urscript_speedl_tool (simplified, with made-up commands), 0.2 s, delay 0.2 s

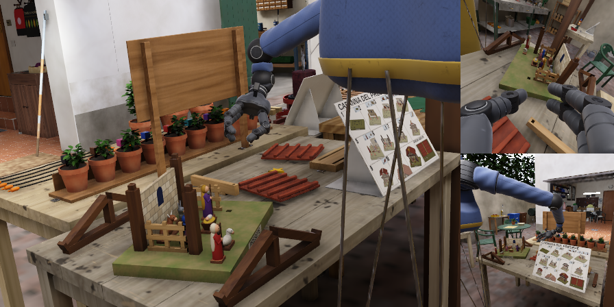R 3 363 1523, -33 48 -81, -94 -25 23, 33, tips 0 -28 176, 15 27 178, -15 27 178. Base. Camera 554, -2 26 96, 100 9 0

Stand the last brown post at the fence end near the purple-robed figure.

speedl(in_tool([-0.093, -0.199, -0.165, 0.19, -0.40, -0.49]), a=5)
rq_move(200)
set_thumb([0.000, 0.000, 0.000])
set_index([0.000, 0.000, 0.000])
set_middle([0.000, 0.000, 0.000])
set_base([0.000, 0.000, 0.00])
